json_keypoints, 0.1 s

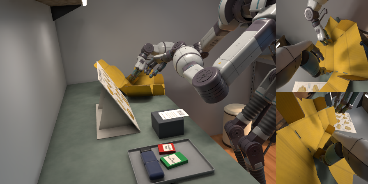R 742 -403 54, 60 -8 -80, 13 99 0, 0, tips 20 48 152, 26 65 153, 5 66 154. L 633 -173 139, 69 10 -72, -37 90 -23, 30, tips 21 -33 153, 30 -84 155, 6 -83 155. Base. Camera 751 1185 489, -2 -95 -32, -100 5 -8
{"right": {"points": [670.2, -394.1, 149.3, 740.9, -413.2, 53.8, 743.4, -393.3, 53.8], "thumb": [19.8, 48.3, 152.0], "index": [25.7, 65.1, 153.3], "middle": [5.4, 65.6, 153.7]}, "left": {"points": [550.2, -185.7, 225.8, 623.2, -150.8, 133.7, 642.0, -195.9, 145.1], "thumb": [21.0, -32.8, 153.0], "index": [30.0, -83.5, 154.6], "middle": [5.8, -83.3, 154.6]}, "base": [0.0, 0.0, 0.000]}

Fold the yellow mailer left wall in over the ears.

{"right": {"points": [669.8, -393.9, 145.0, 740.7, -413.3, 49.6, 743.2, -393.4, 49.6], "thumb": [26.6, 79.4, 137.3], "index": [29.1, 44.3, 143.5], "middle": [6.8, 56.1, 148.6]}, "left": {"points": [525.5, -168.9, 215.7, 611.0, -137.3, 133.6, 623.5, -185.2, 143.8], "thumb": [20.9, -32.6, 153.1], "index": [30.0, -83.7, 154.7], "middle": [5.9, -83.5, 154.7]}}
